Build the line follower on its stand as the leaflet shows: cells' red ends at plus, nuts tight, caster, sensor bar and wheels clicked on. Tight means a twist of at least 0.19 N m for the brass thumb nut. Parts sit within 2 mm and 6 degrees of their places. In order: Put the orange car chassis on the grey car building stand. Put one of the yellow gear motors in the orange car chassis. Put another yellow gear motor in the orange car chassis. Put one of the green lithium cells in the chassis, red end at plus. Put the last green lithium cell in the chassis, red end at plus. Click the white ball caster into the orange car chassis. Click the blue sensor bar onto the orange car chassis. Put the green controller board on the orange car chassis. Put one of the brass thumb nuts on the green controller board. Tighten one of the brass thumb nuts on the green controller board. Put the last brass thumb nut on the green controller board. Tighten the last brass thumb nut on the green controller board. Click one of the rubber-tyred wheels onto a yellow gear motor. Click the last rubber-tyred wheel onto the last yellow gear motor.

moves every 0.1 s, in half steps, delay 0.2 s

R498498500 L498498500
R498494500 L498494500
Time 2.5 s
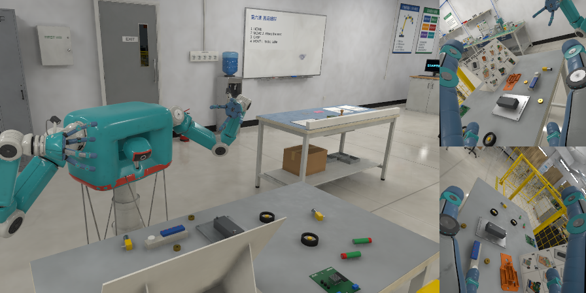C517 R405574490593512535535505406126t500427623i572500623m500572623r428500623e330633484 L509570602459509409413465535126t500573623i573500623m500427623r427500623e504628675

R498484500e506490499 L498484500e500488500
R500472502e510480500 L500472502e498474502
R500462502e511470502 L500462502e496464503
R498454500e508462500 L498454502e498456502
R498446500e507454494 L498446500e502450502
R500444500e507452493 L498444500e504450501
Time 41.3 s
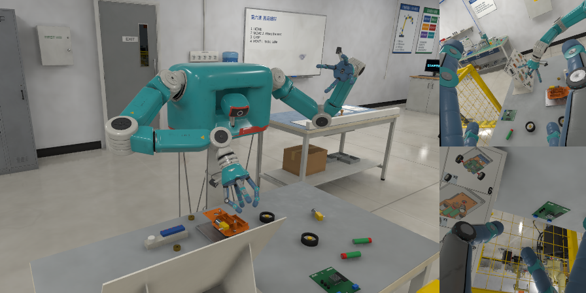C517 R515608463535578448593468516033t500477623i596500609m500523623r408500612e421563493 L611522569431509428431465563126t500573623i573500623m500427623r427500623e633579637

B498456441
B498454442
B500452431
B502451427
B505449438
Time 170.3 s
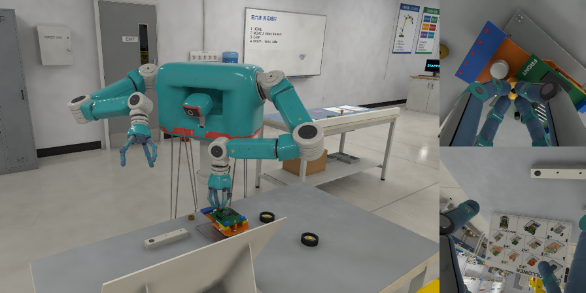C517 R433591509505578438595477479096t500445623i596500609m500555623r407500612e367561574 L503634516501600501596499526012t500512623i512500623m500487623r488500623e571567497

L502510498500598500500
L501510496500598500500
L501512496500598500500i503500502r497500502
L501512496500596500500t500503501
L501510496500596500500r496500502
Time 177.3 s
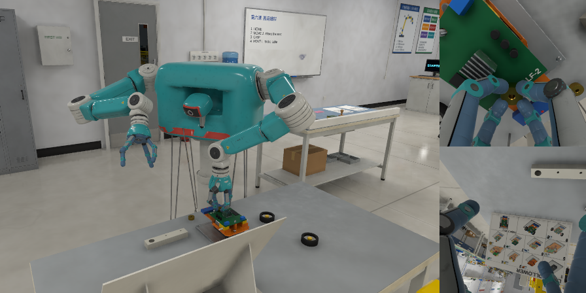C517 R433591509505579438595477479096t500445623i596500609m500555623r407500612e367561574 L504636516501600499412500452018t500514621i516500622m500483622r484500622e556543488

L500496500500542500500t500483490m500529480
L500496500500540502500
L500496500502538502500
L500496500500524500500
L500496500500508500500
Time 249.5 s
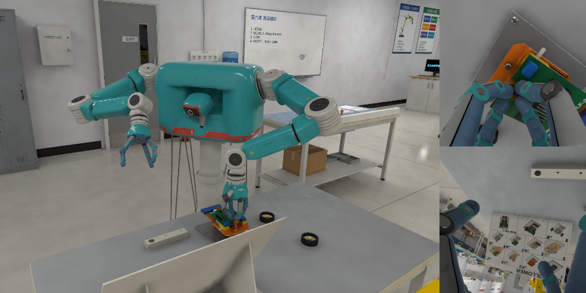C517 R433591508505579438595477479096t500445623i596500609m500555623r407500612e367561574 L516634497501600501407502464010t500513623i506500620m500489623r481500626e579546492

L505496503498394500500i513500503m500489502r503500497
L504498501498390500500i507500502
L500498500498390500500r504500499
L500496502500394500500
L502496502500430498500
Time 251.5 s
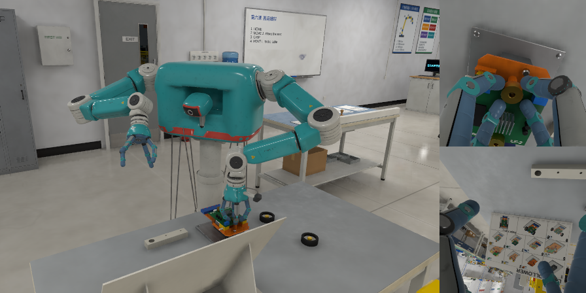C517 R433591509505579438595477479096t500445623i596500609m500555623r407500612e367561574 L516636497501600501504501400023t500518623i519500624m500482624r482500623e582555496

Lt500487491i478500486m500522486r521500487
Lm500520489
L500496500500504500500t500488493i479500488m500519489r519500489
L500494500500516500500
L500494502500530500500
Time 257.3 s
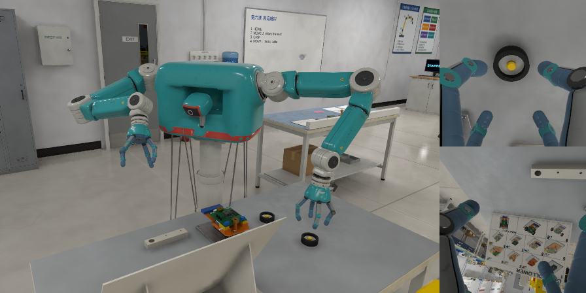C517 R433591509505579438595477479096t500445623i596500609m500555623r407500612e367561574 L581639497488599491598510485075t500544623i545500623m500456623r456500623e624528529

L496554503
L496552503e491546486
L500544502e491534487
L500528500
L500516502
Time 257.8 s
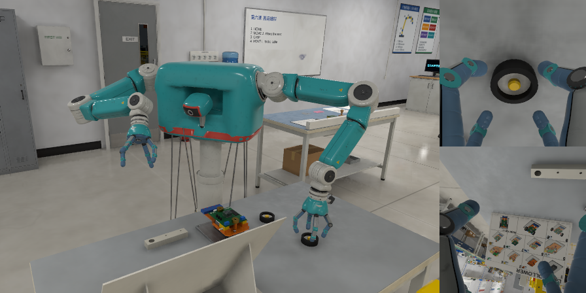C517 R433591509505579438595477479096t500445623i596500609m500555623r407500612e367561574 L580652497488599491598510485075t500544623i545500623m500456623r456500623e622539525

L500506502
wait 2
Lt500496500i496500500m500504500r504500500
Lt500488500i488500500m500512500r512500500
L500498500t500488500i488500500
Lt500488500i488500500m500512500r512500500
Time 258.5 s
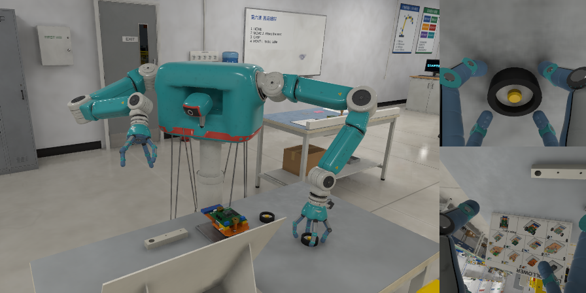C517 R433591509505579438595477479096t500445623i596500609m500555623r407500612e367561574 L580654497488599491598510485072t500542623i543500623m500457623r457500623e621541525

Lt500498500i497500500m500503500r503500500
Lt500493498i490500497m500511497r511500497
Lt500487495i481500493m500520493r519500493
Lt500484494i478500491m500523491r523500491
Li479500492m500522492r522500492
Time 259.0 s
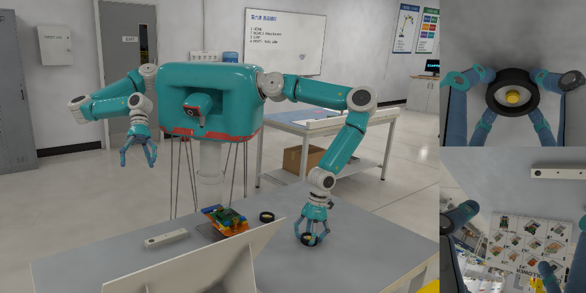C517 R433591509505579438595477479096t500445623i596500609m500555623r407500612e367561574 L580654497488599491598510485053t500533623i533500623m500466623r466500623e621542525

hold
hold
L500488502
L500478502
L497464496498500498500
L492452491491502496500
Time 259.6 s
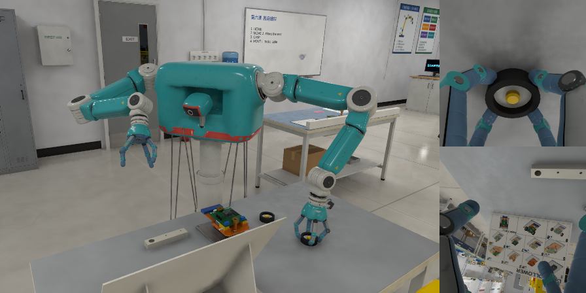C517 R433591509505579438595477479096t500445623i596500609m500555623r407500612e367561574 L580653497488599491598510485052t500532623i532500622m500467622r467500622e622540525

L481446479482504491500
L471444467471506488500
L457446450460508484500
L450448435453510479500
L447452431455510481500
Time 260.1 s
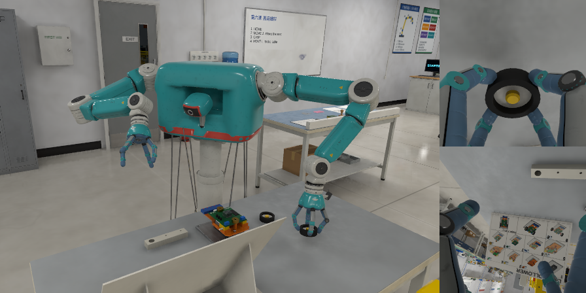C517 R433591509505579438595477479096t500445623i596500609m500555623r407500612e367561574 L574639489497596471598497480052t500532623i532500622m500467622r467500622e622536526

L453458438462510485500
L464470454473506489500
L476478470484504493500
L489488486493502495500
hold
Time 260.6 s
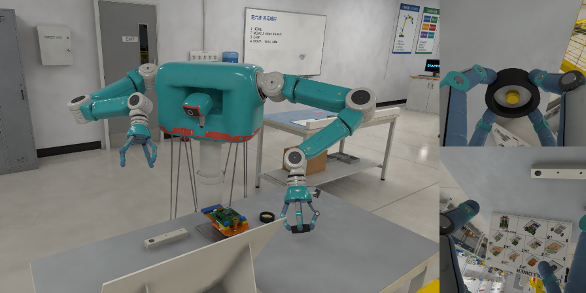C517 R433591509505579438595477479096t500445623i596500609m500555623r407500612e367561574 L564630475505583445595479477051t500532623i532500622m500467622r467500622e618544521

hold
hold
B500500503
B500500510
B500500522
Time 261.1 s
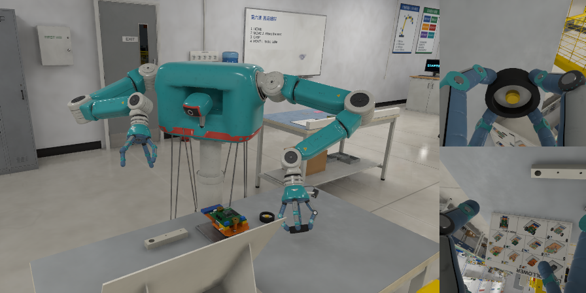C517 R433591509505579438595477479096t500445623i596500609m500555623r407500612e367561574 L563630474506582443595477477051t500532623i532500622m500467622r467500622e618545520

L503496504 B500500535
R503496504 B500501545
L502496502 B500503553
R502498498 B500504562
L502498502 B500505569
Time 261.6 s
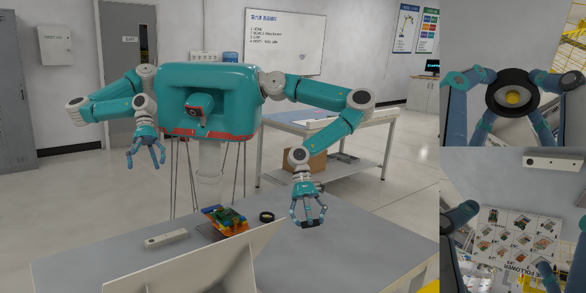C517 R445591502513579439597477491096t500445623i596500609m500555623r407500612e371561558 L578630484513582444597477489051t500532623i532500622m500467622r467500622e626545538

B501507573
B501509575
R502498500 B500511576
B500513576
R500496502 B501516572
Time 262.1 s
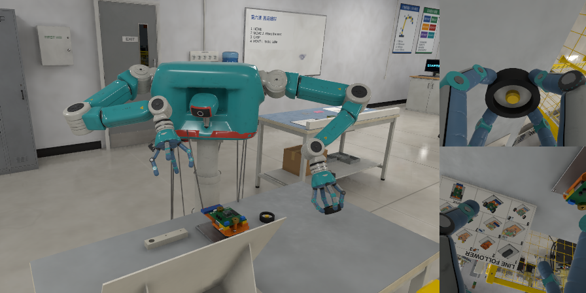C517 R471591492529579445596477518096t500445623i596500609m500555623r407500612e385561526 L604630512528582450596477516051t500532623i532500622m500467622r467500622e636544577

B500518566
B499520558
B499522556
B499524548
B498526535
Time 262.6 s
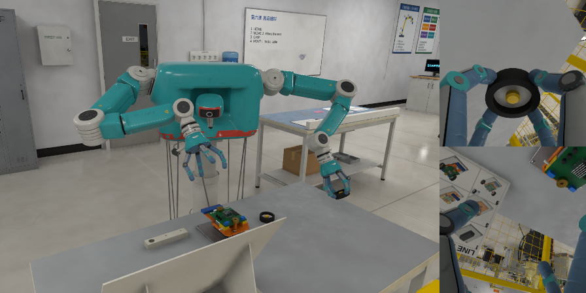C517 R498591489542578455588477542096t500445623i596500609m500555623r407500612e406561499 L621630543540582459589477540051t500532623i532500622m500467622r467500622e635544613

B497527528
L498496500 B497528520
R496496503 B497529511
L500496500
L500496500
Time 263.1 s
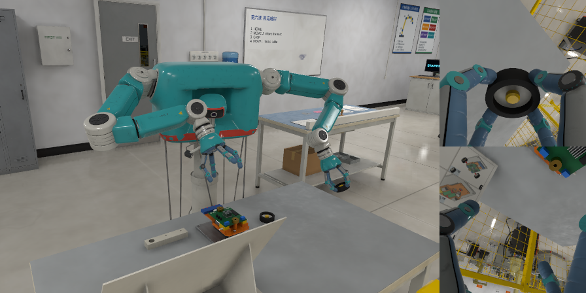C517 R507591489546579459584477550096t500445623i596500609m500555623r407500612e414561491 L625630553543582463585477548051t500532623i532500622m500467622r467500622e632544624

hold
hold
L489494496496494509500 B500500500
L478490490490486520500
L461484477483476538500
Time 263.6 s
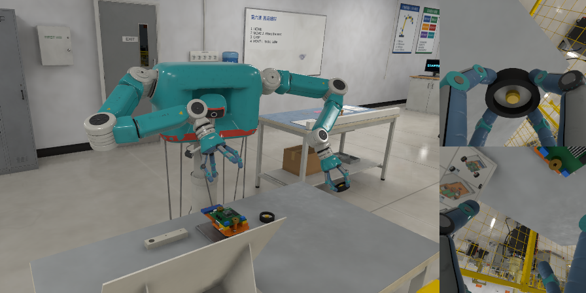C517 R505591488545578458584477549096t500445623i596500609m500555623r407500612e413561490 L623629549540583461585482550051t500532623i532500622m500467622r467500622e633545622

R503496504 L441478483476464554500
R502494512 L429474484475456566500i480501494m499521493r521501493
L422476469477452574500
R499500496 L420478457483450577500
L420482457489450578500
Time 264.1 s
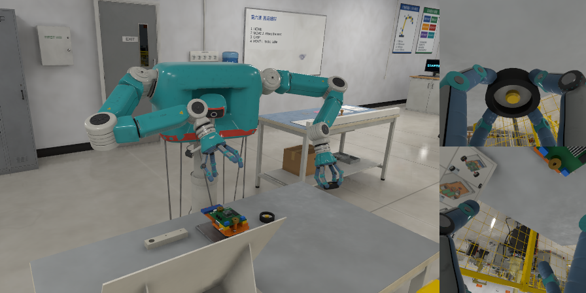C517 R507591489546578458584477550096t500445623i596500609m500555623r407500612e414561490 L608625545511588454560531574051t500532623i532500623m500467622r467500622e632543625

L419488464494452579500
R497494505 L418494468498454580500
L419504464502454581500i480501493m499521493r521501493
L421508461509456582500
L419512464515460583500
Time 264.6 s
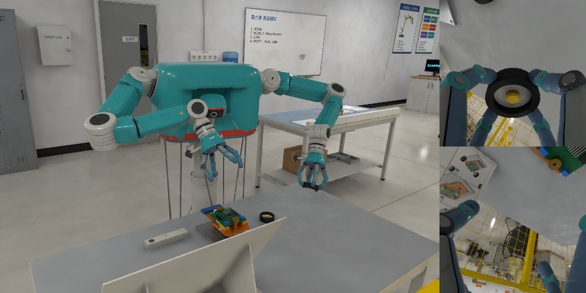C517 R507591489546578458584477550096t500445623i596500609m500555623r407500612e414561490 L585623535470579447487552585051t500532623i532500623m500467622r467500622e631553623

R498496502 L419516466519464584500
L417526466523468583500
L417536464527470582500
L417544464531474583500
L417550466536480585500
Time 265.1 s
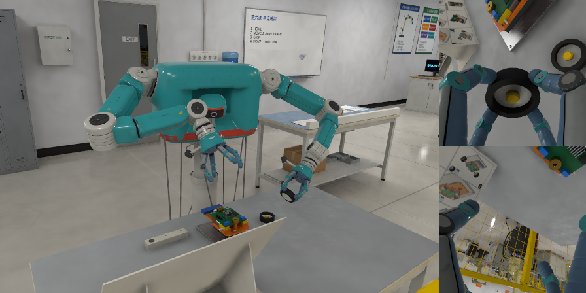C517 R507591489546579459584477550096t500445623i596500609m500555623r407500612e414561490 L562629524436552444436502576051t500532623i532500623m500467622r467500622e623574616

L418550468537486580500
L422546467535490572500
L430536467528494556500
L443524473520496539500
L463510481510498520500
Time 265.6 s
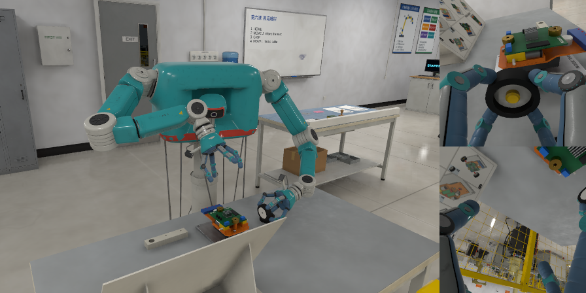C517 R506591489546579459584477550096t500445623i596500609m500555623r407500612e414561490 L541641515417518447449438559051t500532623i532500623m500467622r467500622e597601608

L480502490i480501493m499521493r521501493
L491498496500500500500i480501493m499521493r521501493
Li480501493m499521493r521501493
Li480501493m499521493r521501493
Li480501493m499521493r521501493
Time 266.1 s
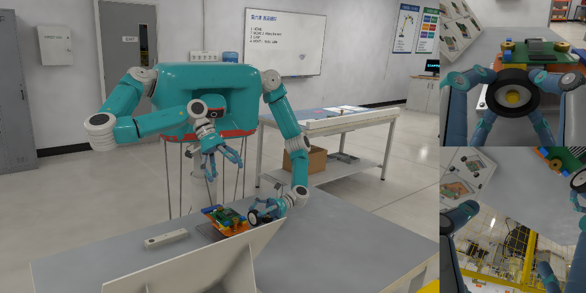C517 R507591489546579459584477550096t500445623i596500609m500555623r407500612e414561490 L535643511416512447454430555051t500532623i532500623m500467622r467500622e591603604

Li480501493m499521493r521501493
Li480501493m499521493r521501493
L498496498i480501493m499521493r521501493
L493496497i480501493m499521493r521501493
L491496496498500502500i480501493m499521493r521501493
L491496494i480501493m499521493r521501493
L491494494i480501493m499521493r521501493
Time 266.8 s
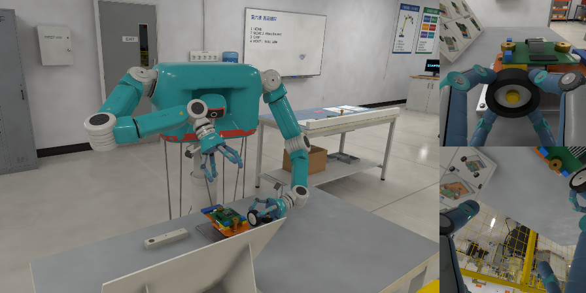C517 R507591489546579459584477550096t500445623i596500609m500555623r407500612e414561490 L534643511416512447455430555051t500532623i532500623m500467622r467500622e590604603

L491494494498502502500i480501493m499521493r521501493
L491496494i480501493m499521493r521501493
L491496494i480501493m499521493r521501493
L491496494498500500500i480501493m499521493r521501493
L491496494498500502500i480502493m499521493r521502493
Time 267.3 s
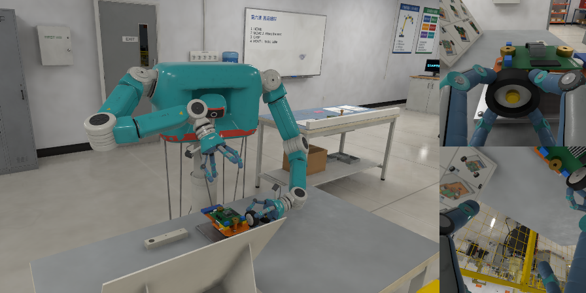C517 R507591489546579459584477550096t500445623i596500609m500555623r407500612e414561490 L532643509416510447456430557051t500532623i532500623m500467622r467500622e588604601

Li480502493m499521493r521502493
L496496499i480502493m499521493r521502493
L493496497i480502493m499521493r521502493
L491496496i480502493m499521493r521502493
L491496496i480502493m499521493r521502493
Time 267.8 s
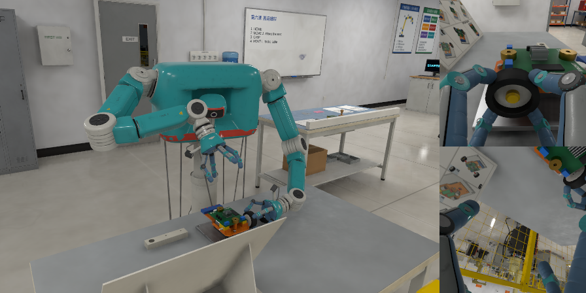C517 R507591489546579459584477550096t500445623i596500609m500555623r407500612e414561490 L530643507416509447457430557051t500532623i532500623m500467622r467500622e587605599

L491498496i480502493m499521493r521502493
Li480502493m499521493r521502493
L496496499i480502493m499521493r521502493
Li480502493m499521493r521502493
Li480502493m499521493r521502493
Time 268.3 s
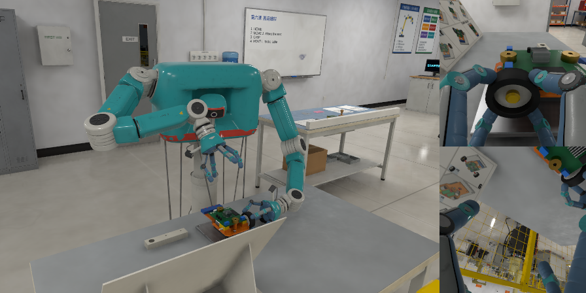C517 R507591489546579459584477550096t500445623i596500609m500555623r407500612e414561490 L529643507416509447457430557051t500532623i532500623m500467622r467500622e586605598

L500498500i480502493m499521493r521502493 B500500500
Li480502493m499521493r521502493
Li480502493m499521493r521502493
Li480502493m499521493r521502493
Li480502493m499521493r521502493
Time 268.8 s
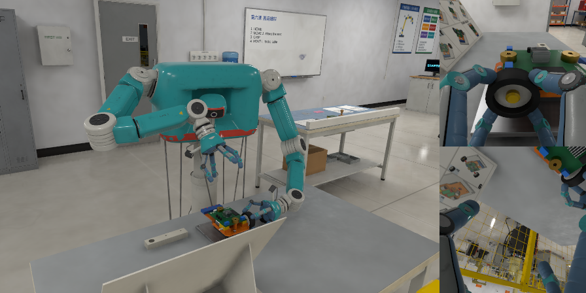C517 R506591489546579459584477550096t500445623i596500609m500555623r407500612e414561490 L529643507416509447457430557051t500532623i532500623m500467622r467500622e586605598

Li480502493m499521493r521502493
Li480502493m499521493r521502493
Li480502493m499521493r521502493
Li481502493m499520494r520502494
L498498500t500493498i490501498m499510498r510501498
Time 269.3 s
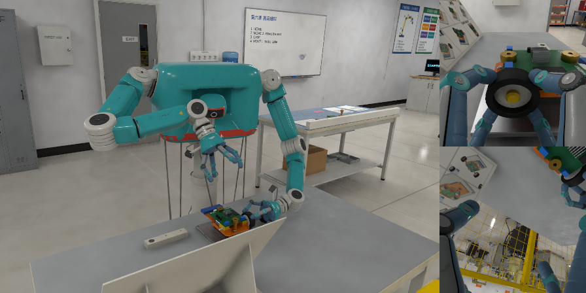C517 R507591489546579459584477550096t500445623i596500609m500555623r407500612e414561490 L529643507416509447457430557051t500532623i532500623m500467622r467500622e586605598

L496496501t500501500i500500501m500500501r500500501
Lt500502500i502500500m500499500r499500500
L496496499t500503500i503500500m500497500r497500500
Lt500503500i503500499m500496499r497500499
Lt500507500i507500500m500493500r493500500
